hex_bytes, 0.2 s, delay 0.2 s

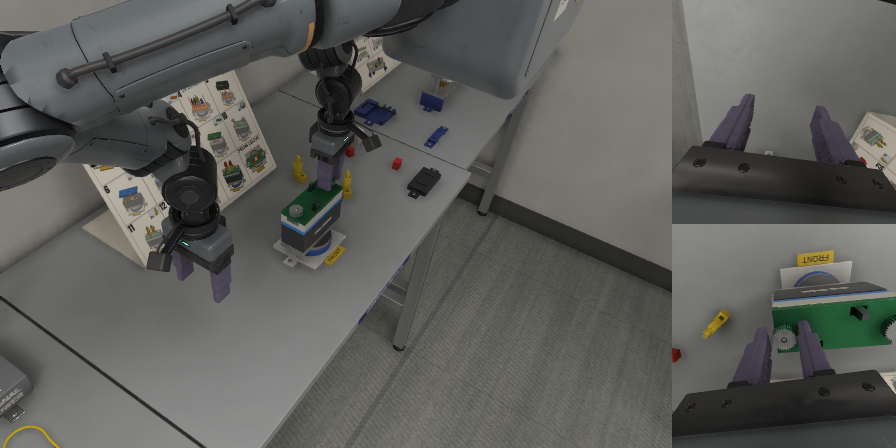R 47 715 878, -1 100 0, -46 0 -89, 32. L -153 685 565, 0 100 0, -84 0 54, 65. Base. Camera 858, 6 69 72, 100 -8 0

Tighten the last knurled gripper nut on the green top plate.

8028028008037FEBAACE18008008008008008004FB800800800
